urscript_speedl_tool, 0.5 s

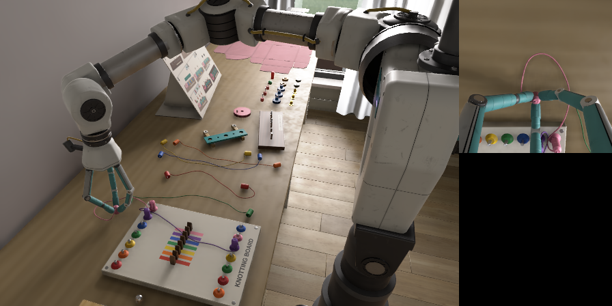R -279 613 609, -1 100 1, 72 0 69, 8, tips 0 -10 198, 9 6 199, -9 5 199. Base. Camera 645, 0 59 81, 100 -1 0

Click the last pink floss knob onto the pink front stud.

speedl(in_tool([-0.115, 0.104, -0.058, 0.00, 0.00, 0.00]), a=5)
rq_move(241)
set_thumb([0.000, 0.000, 0.000])
set_index([0.000, 0.000, 0.000])
set_middle([0.000, 0.000, 0.000])
set_base([0.000, 0.000, 0.000])
